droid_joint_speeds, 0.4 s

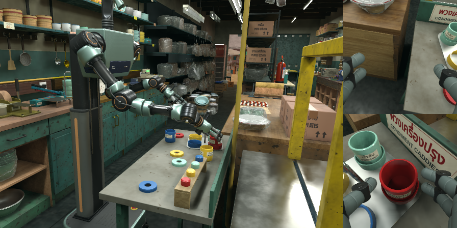R joints 32 -5 57 44 -63 21, 674 -34 71, 40 68 -61, 86 -51 -1, 62, tips 0 -42 146, 12 37 146, -12 38 147. L joints -30 0 142 -7 -58 99, 426 263 161, 79 11 -60, 14 -99 0, 97, tips 0 58 146, 12 -57 147, -12 -57 147. Torso joints 778. Base. Camera 838 -1251 461, -30 93 -23, 95 31 3

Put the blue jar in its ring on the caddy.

[-0.61, 0.20, 1.17, -0.13, -0.12, 0.69, 0.41, 0.000, -0.005, 0.000, 0.000, 0.008, 0.000, 0.000, 0.007, 0.000, -0.02, -0.02, 0.02, -0.01, 0.01, -0.01, 0.22, 0.000, 0.000, 0.000, 0.000, 0.000, 0.000, 0.000, 0.000, 0.000, 0.000, 0.000, 0.000, 0.000]
